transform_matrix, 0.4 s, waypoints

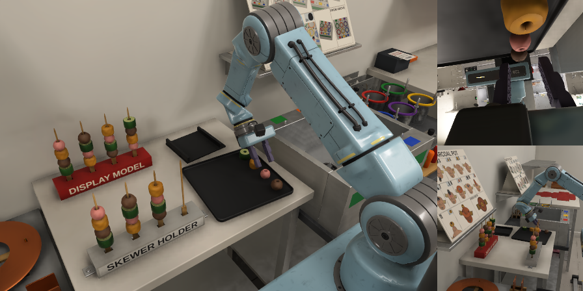R 488 -69 59, -65 0 -76, 0 -100 0, 35. Base. Camera -94 481 669, 67 -47 -57, -57 -82 0
matrix: 0.762 -0.005 -0.647 0.488 -0.003 -1.000 0.004 -0.069 -0.647 -0.001 -0.762 0.059; gripper: 0.035
base: 0.000 0.000 0.000

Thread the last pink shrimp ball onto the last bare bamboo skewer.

matrix: 0.763 -0.005 -0.647 0.481 -0.004 -1.000 0.004 -0.072 -0.647 -0.001 -0.763 0.022
